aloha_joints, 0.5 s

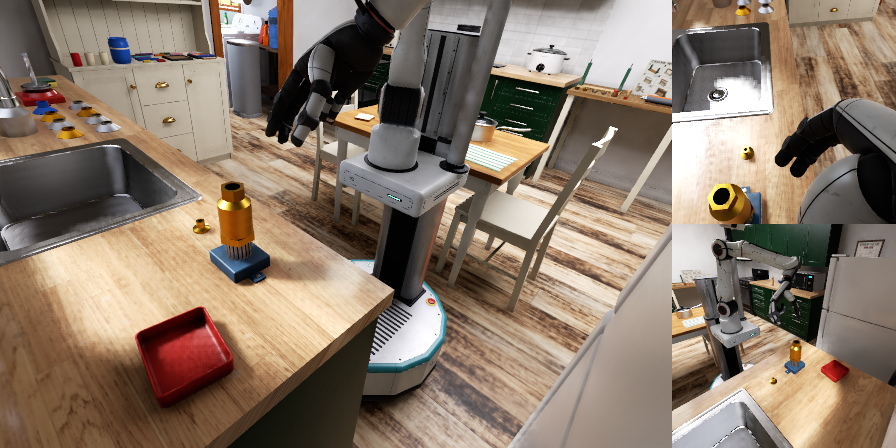R joints -30 2 103 -66 97 135, 572 102 258, 58 0 -82, -36 -90 -26, 86, tips 22 13 177, 34 121 178, 9 121 178, -14 57 93, -30 56 84. Torso joints 534. Base. Camera 946 528 449, -65 -53 -55, -67 74 7
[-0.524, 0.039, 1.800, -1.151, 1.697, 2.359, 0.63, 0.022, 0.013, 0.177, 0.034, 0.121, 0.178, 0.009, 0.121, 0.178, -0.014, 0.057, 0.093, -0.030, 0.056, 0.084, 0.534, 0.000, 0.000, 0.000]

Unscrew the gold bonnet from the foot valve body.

[-0.196, 0.477, 1.190, -0.843, 2.119, 2.264, 0.61, 0.022, 0.014, 0.177, 0.034, 0.119, 0.178, 0.009, 0.118, 0.178, -0.014, 0.057, 0.094, -0.030, 0.056, 0.085, 0.534, 0.000, 0.000, 0.000]
